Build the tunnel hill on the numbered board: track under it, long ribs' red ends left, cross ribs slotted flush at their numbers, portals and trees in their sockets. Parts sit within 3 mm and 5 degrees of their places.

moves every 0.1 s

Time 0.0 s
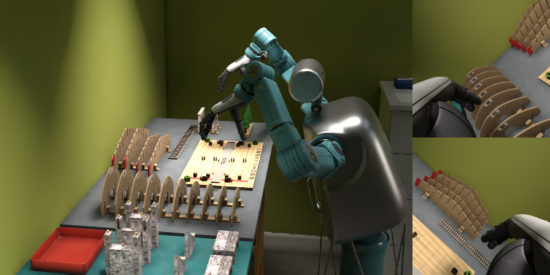C518 R524640829500600500401500517096t515488623i521606624m504606625e576626883 L508642697500600500599500483096t515512623i521394624m504394625e557644646

hold
R500499500 L500499500
R501495500e497499499 L501495500e498498501
R502491500e496497498 L502490500e497495502
R502487499500500501500e497493498 L502487500e499490502
R501483500e499489497 L501484500500500501500e500486501
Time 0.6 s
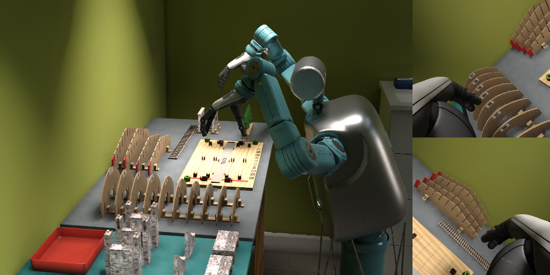C518 R525636829500600500401500517096t515488623i521606624m504606625e575625883 L509639696500600500599500483096t515512623i521394624m504394625e556642646

R501479500e500485497 L501480500e501483502
R501477500e501482496 L501476500e501479503
R500474500e502480494 L500473500e501476504
R500473500e501481494 L500473500e500478505
R500477500e502482495 L500477499e501480504
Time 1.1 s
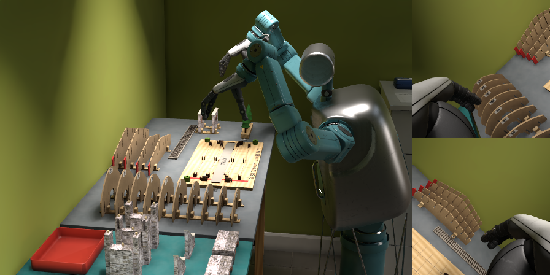C518 R526623829499600500401499517096t515488623i521606624m504606625e576615880 L509625696499600500599501483096t515512623i521394624m504394625e556630648

R500481500e503483497 L500481500e503482502
R500479500e504482497 L501479500e503480502
R501478499e504481496 L501478500e503479503
R501481500e503483497 L500481500e503481502
R500481500e503483497 L499481500e503481502
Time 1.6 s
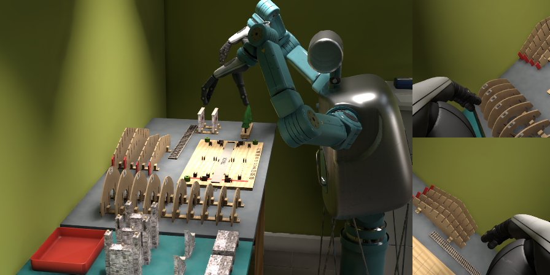C518 R526612828499600500401499517096t515488623i521606624m504606625e578606878 L510615696499600500599501483096t515512623i521394624m504394625e558620649

R500478500e504481496 L500478500e503479502
R500478500e504481496 L501479500e503480502
R499480500e504482497 L500481500e503481502
R499481500e504482497 L499481500e503480502
R500481500e504483497 L500480500e503480502
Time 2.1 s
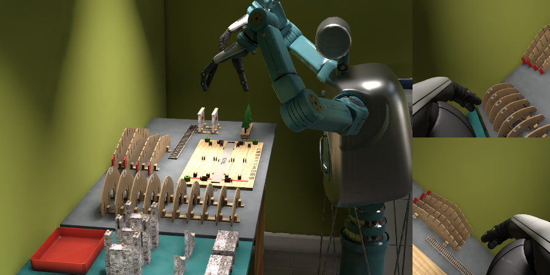C518 R526601828499600500401499517096t515488623i521606624m504606625e579596876 L510604696499600500599501483096t515512623i521394624m504394625e559609651

R500483500e503484497 L500482500e503482502
R500483500e502485497 L499482500e502483502
R500481500e503483497 L499481500e502482502
R500478500e503481496 L500479500e502480503
R500480500e503482496 L500480500e502480503
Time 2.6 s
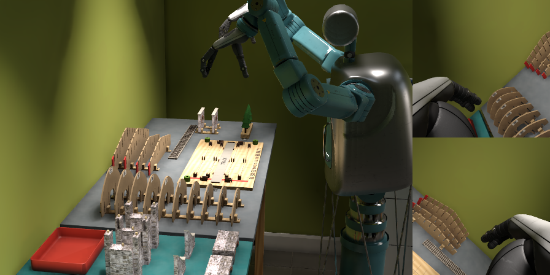C518 R526591828499600500401499517096t515488623i521606624m504606625e581586874 L509593696499600500599501483096t515512623i521394624m504394625e560599652

R499483500e503484497 L500483501e502483502
R499484500e502485497 L500484500e502484502
R500482500e502485497 L500482500e502483502
R500482500e502484497 L500482500e501483503
R499483500e502484498 L499483500e502483502
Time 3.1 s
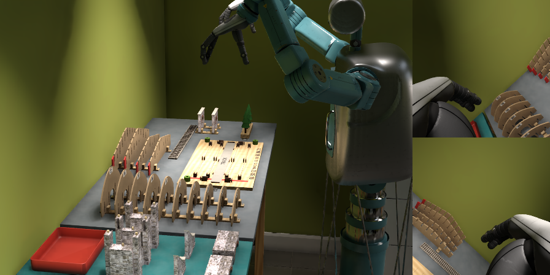C518 R525581829499600500401499517096t515488623i521606624m504606625e582578872 L509584696499600500599501483096t515512623i521394624m504394625e561590653

R499480500e502482496 L499480500e501480502
R500480500e502482496 L500479500e501479502
R500479500e501482496 L500480500e501480504
R499481500e501483496 L499481500e501481503
R499481500e501484496 L499482500e500482504
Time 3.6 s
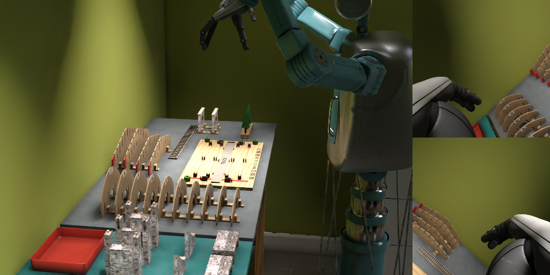C518 R525571829499600500401499517096t515488623i521606624m504606625e583568870 L509573696499600500599501483096t515512623i521394624m504394625e562580655

R499484500e500486497 L499483500500500500500e499484504
R499484500e500485497 L499483500e500484503
R499485500e500486498 L499485501e501484502
R500487500e499489498 L500488501e500488502
R500492500500500499500e498496498 L499492500
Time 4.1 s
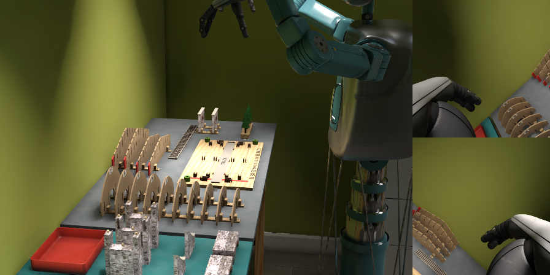C518 R525563829499600500401499517096t515488623i521606624m504606625e583561869 L509565697499600500599501483096t515512623i521394624m504394625e562572656

R499497500e497499497 L499496500500500499500
Re498501498 L499499500e497501503
hold
hold
hold
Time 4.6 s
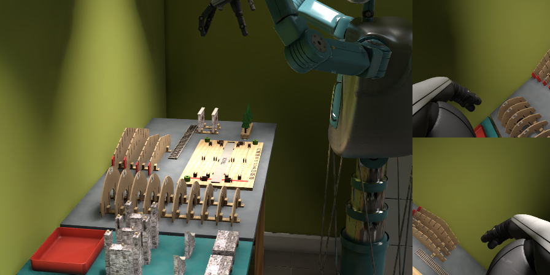C518 R524562829500600500401500517096t515488623i521606624m504606625e582561868 L508564697500600500599500483096t515512623i521394624m504394625e561571657

R500499500m500498500
Ri498500500m500481499
Ri496500500m500456485 L500500500
Ri495500500m501444462
Ri496500500m502456456
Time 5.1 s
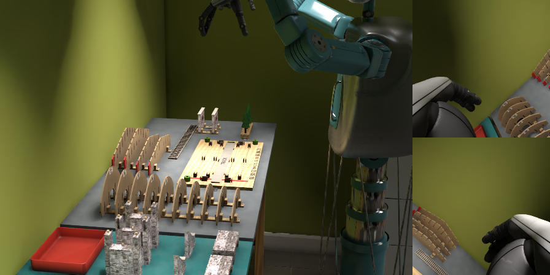C518 R524562829500600500401500517082t515488623i518606624m504564611e582561868 L508564697500600500599500483096t515512623i521394624m504394625e561571657

Rm502480467
hold
Rm501498493
Rm500500495
Lm500502500
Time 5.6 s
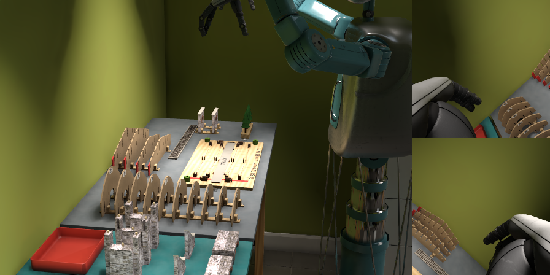C518 R524562829500600500401500517072t515488623i516605624m506543576e582561868 L508564697500600500599500483096t515512623i521394624m504394625e561571657

Li498500500m500519499
Li496500500m500544485
Li495500500m501556462
Li496500500m502543456
Lm502520467
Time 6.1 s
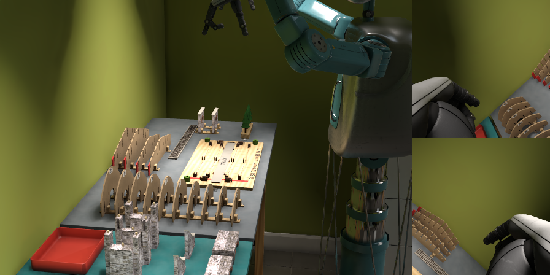C518 R524562829500600500401500517072t515488623i516605624m506544574e582561868 L508564697500600500599500483074t515512623i516395624m505451593e561571657

hold
Lm500502493
Ri500497501 Li500503501m500500495
R498508502t500506501i500489501e503502505 L499506505t500494501i500511501m500500496e502501498
R496520504t500511502i500484500e508505512 L498515512t500489502i500516500e503502495
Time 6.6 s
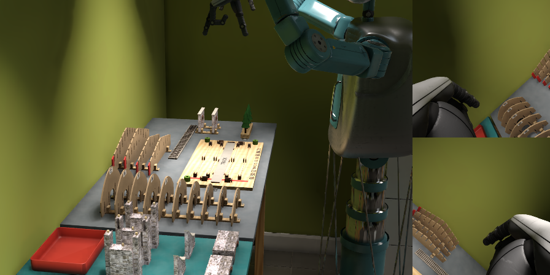C518 R524563829500600500401500517069t515489623i516601625m506544574e582561869 L508565697500600500599500483069t515511623i516399625m506456575e562571657

R493534507t500512501i500486496e512509518 L497526521500499500500t500488501i500514496e504503493
R491545510t500511500i500488489e510519520 L496536529500498500500t500489499i500512489e501508497
R490552511t500510494i500488484e508528519 L495542533t500490494i500512484e494514501
R489554511t500511488i501489487e506530517 L494543534500499500500t500489488i501511487e491516506
R489554510500499500500t500512483i501490492e507530514 L494542534t500488484i501510493
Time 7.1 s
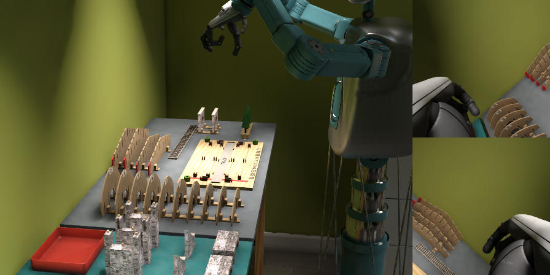C518 R519586834500600500401500517038t516508620i516578610m506544574e587572878 L506584712500600499599500486038t516492620i516422610m506456574e561576657

R489554510t500510487i501491498e507527512 L495543534501499500500t500490487i501509498
R489554511t501511492i501489500e506532510 L495543534501498500500t501489492i501511499
R489553511t501510497i500495500e506531508 L495542534t501490497i500506500
R489553511t502510499i501495500 L495543534500499501500t502489499i501505500
R489553511t501508500i500499500 L495543533500498500500t501495500i500501500
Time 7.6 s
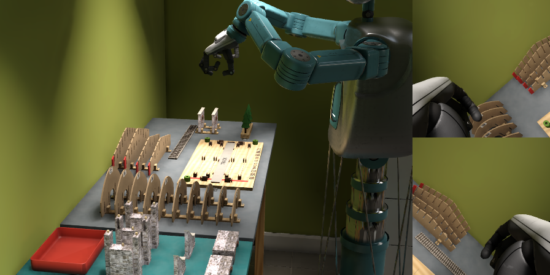C518 R514615839500600500401500516016t517524607i517567608m506544574e590587883 L504606730500600500599500488016t517476607i517434608m506456574e554585664

R490554510t500499499i501495498m500500499 L495543533t500500499i501506498m500500499
R489554510t499497500i500499500m500499500 L495543534500499500500t499503500i500501500m500500501
R489554511500499501500t500501500i500499500m500499500 L495543534500499501500t500498500m500500501
R490554511m500500501e504520499 L495542534500498501500m500500501
R490553511t501504500e502518497 L495542533t501495500
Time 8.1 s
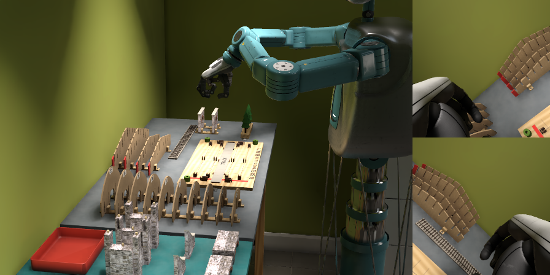C518 R508644845500600500401500515012t517527607i518564608m506543574e593600883 L501629748500600499600500491012t517473607i518436608m506457575e548596678

R489553510t501504498i501496498m500501499 L495543533500499500500t501496498i501504498m500500499
R489554510t501508496i502491496m500500497 L495543534500499500500t501492497i502509496m500500497
R489554510t500501499i500498499m500500499 L495542534t500499500i500499500m500500499
R489553511t500499501i499503502m500500501 L495542534501498501500i499497501m500500501
R489552510 L495543533
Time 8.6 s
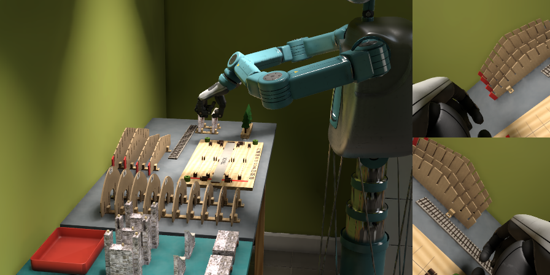C518 R502673851500600500401500515006t518531605i518560606m506543573e592612878 L499652766500600499600499494006t518468606i518438607m506457573e546607695

R490546509e493517485 L495543533500499501500
R492536507e494512487 L495542533500499501500
R495522504i500501500 L495536529
R498509502 L496528523500499500500
L498517514
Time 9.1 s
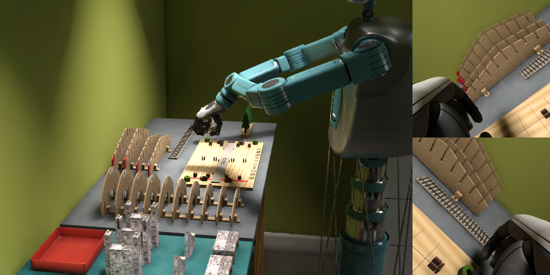C518 R499689854500600500401500515009t518530606i518564608m506544574e589618873 L496672782500600499600500496008t517470606i518436607m506457574e549616714

L499507505
L500501500501500501500
hold
hold
B501499500
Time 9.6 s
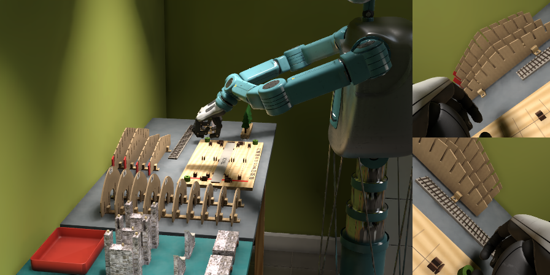C518 R499689854500600500401500515009t518530606i518564608m506544574e589618873 L496674784500600500600500496008t517470606i518436607m506457574e549617715

B509496498
R500500500 B523490496
B536484494
L496503502 B545481492
B547480491
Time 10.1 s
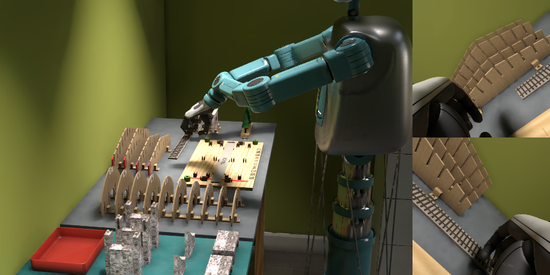C518 R488689865500600500401500517009t518530606i518564608m506544574e578618882 L483674795500600500600500494008t517470606i518436607m506457574e535617725

B543481492
B533485494
B519492496
hold
hold
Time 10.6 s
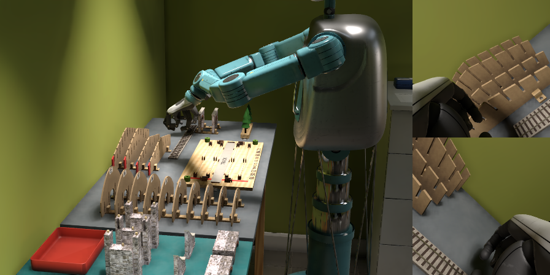C518 R475689878500600500402500519009t518530606i518564608m506544574e566618893 L470675808500600500600500492008t517470606i518436607m506457574e520617737

hold
hold
hold
hold
hold
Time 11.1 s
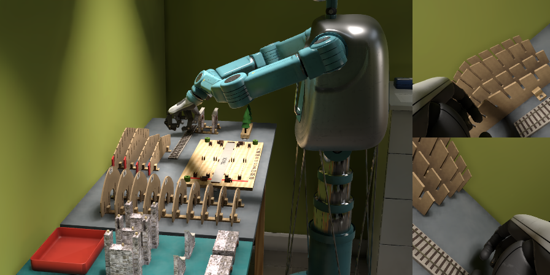C518 R476689877500600500402500519009t518530606i518564608m506544574e567618892 L471674807500600500600500492008t517470606i518436607m506457574e521617736

R500505500 L500510500
R501511500 L500522501
R501512500 L501534501
R501510500 L501539500
R501506500 L501535500
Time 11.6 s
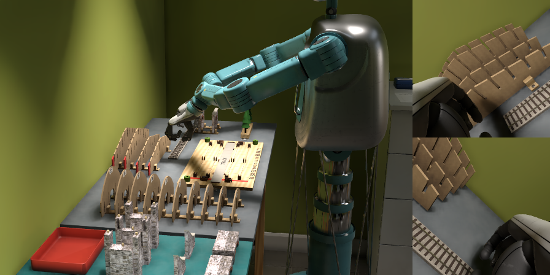C518 R476693877500600500402500519009t518530606i518564608m506544574e567620891 L471687807500600499600500492008t517470606i518436607m506457574e524623739

R500503500 L501525500
L501513501
L500504500
L500501500
hold
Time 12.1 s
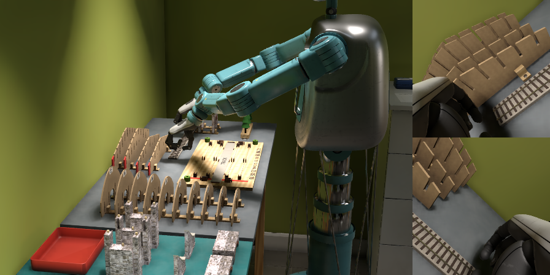C518 R476694877500600500402500519009t518530606i518564608m506544574e566620891 L471694807500600500600500492008t517470606i518436607m506457574e527626741

hold
R500509498500499500500
R499518497
R499521498
R499518499
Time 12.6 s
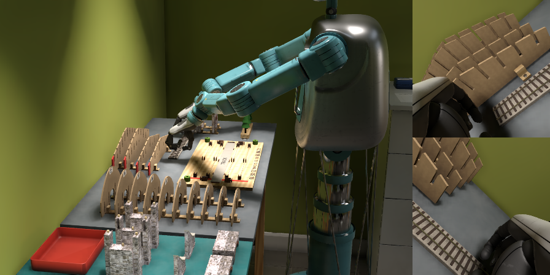C518 R476700876500600500402500518009t518530606i518564608m506544574e565623887 L471694807500600500600500492008t517470606i518436607m506457574e527626741

R500511500
hold
hold
Rt500503500i500498500 L500500500
Rt500505500i500496500
hold
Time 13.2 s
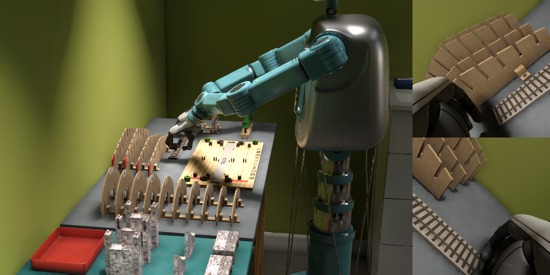C518 R476702876499600500402499518006t518532606i518563607m506544574e565624886 L471694807500600500600500492008t517470606i518436607m506457574e526626741

Ri501496500
Rt500500499i500499499
Rt500502498i500497498m500500498
Rt500504497i500495497m500500497
Ri501495498m500500497
Rt500505498i501494498m500500497
Rm500500497
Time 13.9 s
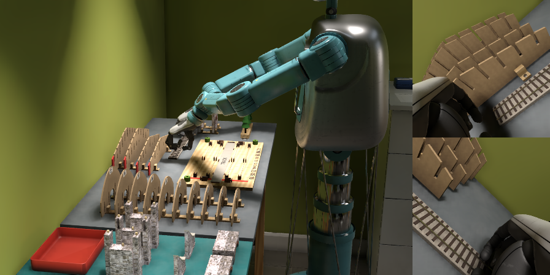C518 R476702876500600500402500518006t518532606i518562607m506544571e565624886 L471694807500600500600500492008t517470606i518436607m506457574e526626741

Rm500500497
Rm500500497
hold
Rm500500497
R501500500
R501499500500498500500m500500497
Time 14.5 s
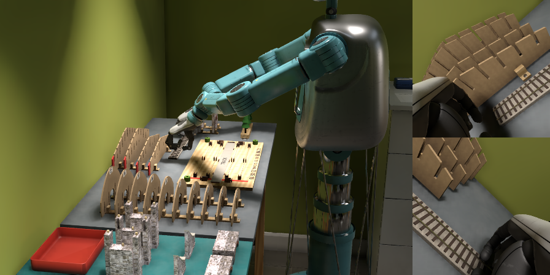C518 R476702876500600500402500518006t518532606i518562607m506544566e565624886 L471694807500600500600500492008t517470606i518436607m506457574e526626741

R500498500500497500500
R499498500500496500500
R499498500500496500500m500501499
R500499500500495500500
R500500500500496500500
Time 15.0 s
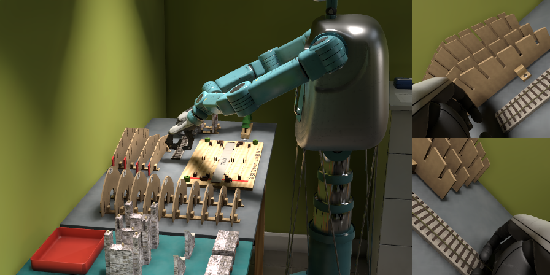C518 R476702876500600500401500511006t518532606i518562608m506544563e565623887 L471694807500600500600500492008t517470606i518436607m506457574e526626741

R500502500500497500500
R500503500500498500500
hold
hold
L499505506
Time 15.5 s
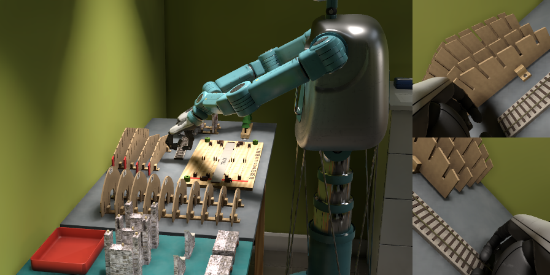C518 R476702876500600500400499508006t518532606i518562607m506545563e565623887 L471694807500600500600500492008t517470606i518436607m506457574e526626741

L497510512501501500500
L497513516501502500500
L497515515
L498516509500501500500
L499514503
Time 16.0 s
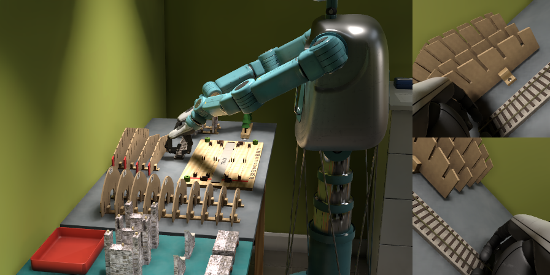C518 R476702876500600500400500508006t518532606i518562607m506545563e565623887 L470701814500600500599500490008t517470606i518436607m506457574e531626753

L500509500
hold
Li500499501
Lt500498500i500502501
Lt500495500i500504501
hold
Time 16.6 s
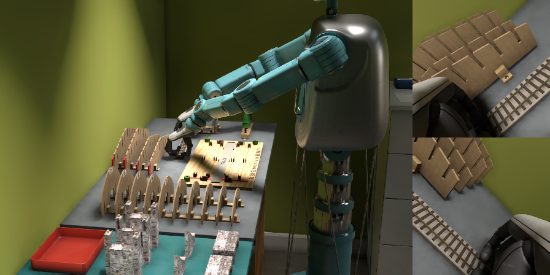C518 R476702876500600500400500508006t518532606i518562607m506545563e565623887 L470702814500600501599500490006t517469606i518438607m506457574e532627754

Lt500501500i500504501
Lt501500500i500501500
Lt501498499i501502499m500500499
L501503500t501494498i501503498m500500497
Li501505498
Lm500500497
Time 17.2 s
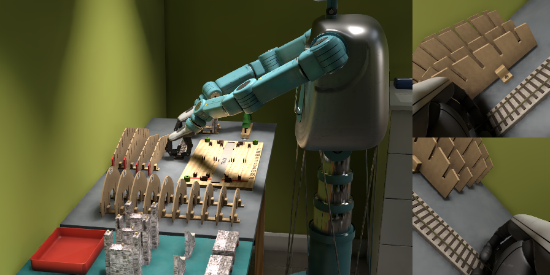C518 R476702876500600500400500508006t518532606i518562607m506545563e565623887 L470702814500600501599500490006t518469606i518439607m506457572e533627755

Lt501494498m500500497
Lm500500497
hold
Lm500500497
hold
R500499500 L500501500
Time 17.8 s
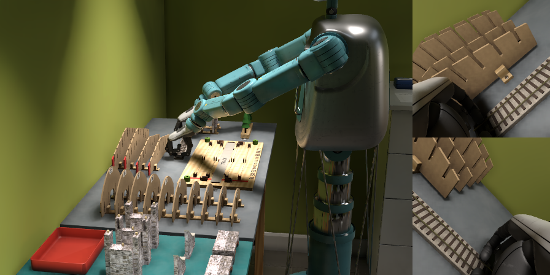C518 R476702876500600500400500508006t518532606i518562607m506545563e565623887 L470702814500600501599500490006t517469606i518439607m506456567e532627754

R500495500 L500497500m500500497
R499486500 L500488500
R499475500 L500475500e487491485
R500466500 L501466500m500499498e484487482
R500461500 L500461500
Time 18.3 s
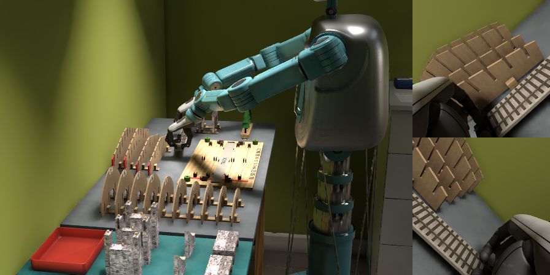C518 R476691876499600500400499508006t518532606i518562608m506545563e567619891 L470691814500600501599500490006t518469607i518439608m506456564e528624749

R500459500e502478515 L500459500
R499458500 L500458500
R505464491 L504464492
R514476477 L511475477500501500500
R521488464 L518488464
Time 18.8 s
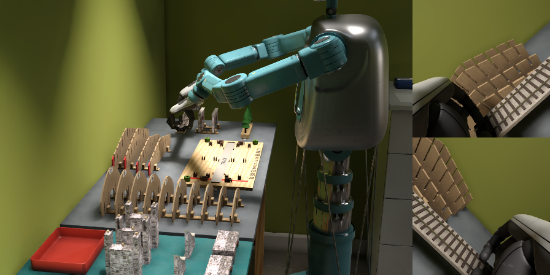C518 R480673870499600500400499508006t518532606i518562608m506545563e569611898 L473674808499600501599501489006t518468607i518439608m506455563e521618737

R525498457500501499500 L522498457500501500500e497503449
R526503455500502499500 L524504455e501503449
R527505455 L525506455499502499500
R527505454499501500500 L524506455
R527506454500501500500 L524507455500502499500
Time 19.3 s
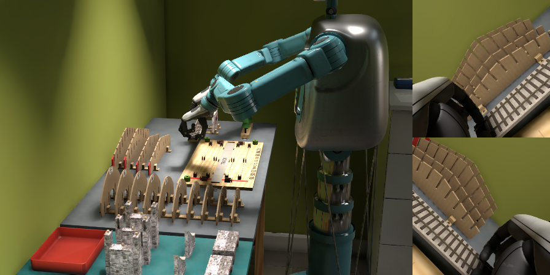C518 R494675846499600500401499511006t518532606i518562608m506545563e570616896 L485675784499600500599501487006t518468607i518439608m506455563e522620710

R526509455500501500500e492514485 L524510455
R526514456500501499500e491516482 L524515456500501499500
R525518457500502499500e492519478 L523520457500501499500
R525521458e494522475 L522522458
R525523459500501500500e495523474 L522523459500502500500
